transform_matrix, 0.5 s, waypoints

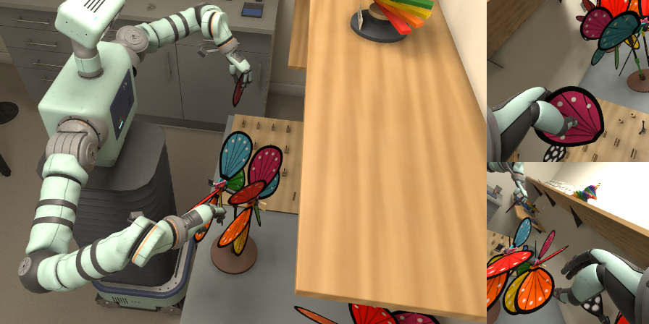R 411 -403 1227, 25 35 -90, 70 58 41, 26, tips 13 20 104, 20 59 106, 5 58 105. L 424 144 1190, 3 -3 -100, -91 42 -4, 0, tips 14 -35 103, 20 -44 105, 5 -42 105. Base. Camera 507 -881 1994, -4 66 -75, 99 10 3
right matrix: -0.668 0.702 0.248 0.411 0.738 0.580 0.346 -0.403 0.100 0.414 -0.905 1.227; gripper: 0.026; thumb: 0.013 0.020 0.104; index: 0.020 0.059 0.106; middle: 0.005 0.058 0.105
left matrix: -0.418 -0.908 0.027 0.424 -0.908 0.417 -0.034 0.144 0.020 -0.039 -0.999 1.190; gripper: 0.000; thumb: 0.014 -0.035 0.103; index: 0.020 -0.044 0.105; middle: 0.005 -0.042 0.105
base: 0.000 0.000 0.000

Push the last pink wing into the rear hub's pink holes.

right matrix: -0.668 0.702 0.248 0.411 0.737 0.579 0.347 -0.404 0.100 0.415 -0.904 1.227; index: 0.020 0.058 0.105
left matrix: -0.657 -0.754 0.022 0.374 -0.753 0.654 -0.066 -0.037 0.035 -0.060 -0.998 1.246; gripper: 0.001; thumb: 0.021 -0.078 0.065; index: 0.012 -0.015 0.085; middle: 0.002 -0.017 0.084
